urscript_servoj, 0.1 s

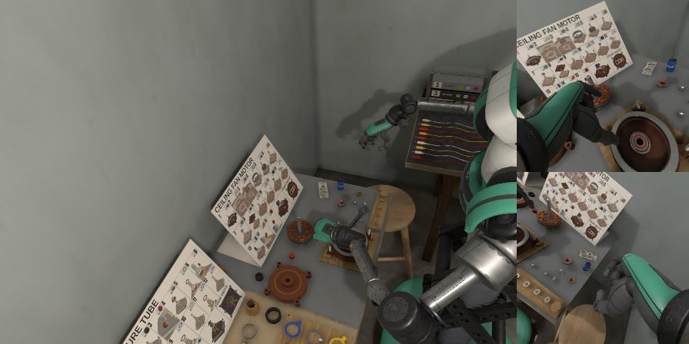R joints -19 52 14 122 58 -61 9, 397 -321 190, -3 16 -99, 98 18 0, 17, tips 17 24 107, 17 69 108, 6 44 75, -10 40 66, -21 39 60. L joints 53 47 -86 103 23 -31 73, 469 48 103, 3 -36 -93, -95 27 -13, 62, tips 15 5 124, 15 -101 125, 6 -43 75, -10 -40 66, -21 -39 60. Torso joints 356. Base. Camera 238 836 1235, 37 -62 -70, -91 -39 -13
servoj([-0.3374, 0.9039, 0.2488, 2.1245, 1.0104, -1.0724, 0.1577]) # right
rq_move(211) # right
set_thumb([0.017, 0.024, 0.107]) # right
set_index([0.017, 0.069, 0.108]) # right
set_middle([0.006, 0.044, 0.075]) # right
set_ring([-0.010, 0.040, 0.066]) # right
set_little([-0.021, 0.039, 0.060]) # right
servoj([0.9249, 0.8169, -1.5074, 1.7891, 0.4087, -0.5393, 1.2703]) # left
rq_move(91) # left
set_thumb([0.015, 0.005, 0.124]) # left
set_index([0.015, -0.101, 0.125]) # left
set_middle([0.006, -0.043, 0.075]) # left
set_ring([-0.010, -0.040, 0.066]) # left
set_little([-0.021, -0.039, 0.060]) # left
set_torso([0.356])
set_base([0.000, 0.000, 0.0000])

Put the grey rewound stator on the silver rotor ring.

servoj([-0.3355, 0.9043, 0.2471, 2.1228, 1.0106, -1.0722, 0.1575]) # right
rq_move(210) # right
set_ring([-0.010, 0.040, 0.065]) # right
set_little([-0.021, 0.039, 0.059]) # right
servoj([0.9947, 0.8277, -1.5633, 1.6583, 0.5732, -0.3609, 1.1661]) # left
rq_move(125) # left
set_thumb([0.015, -0.003, 0.124]) # left
set_index([0.015, -0.090, 0.126]) # left
set_little([-0.021, -0.039, 0.059]) # left
set_base([0.000, 0.000, 0.0001])
